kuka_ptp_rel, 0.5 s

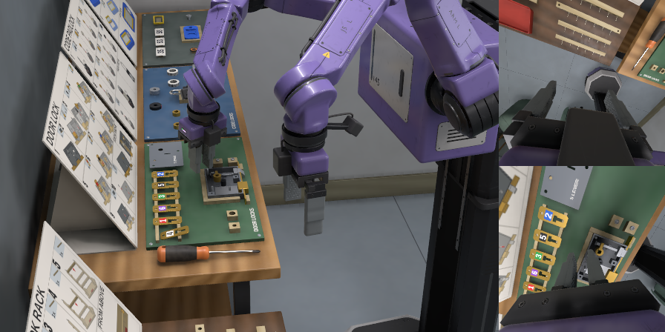R joints 103 29 67 96 -58 -94 -19, 510 -114 59, 5 -14 -99, -93 -38 1, 22. L joints 158 -15 -34 106 49 -77 -19, 446 381 243, 0 0 -100, 0 -100 0, 94. Torso joints 748. Base. Camera 818 1435 993, -22 -83 -51, -96 27 -1

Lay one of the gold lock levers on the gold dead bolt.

R: PTP_REL {A1 -4.88, A2 -2.16, A3 2.75, A4 -1.02, A5 -26.05, A6 6.12, A7 -32.01}
R: GRIP(55.4)
L: PTP_REL {A1 -0.12, A2 0.05, A3 0.01, A4 0.01, A5 -0.01, A6 0.15, A7 -0.08}
SET_torso({t1 0.8})
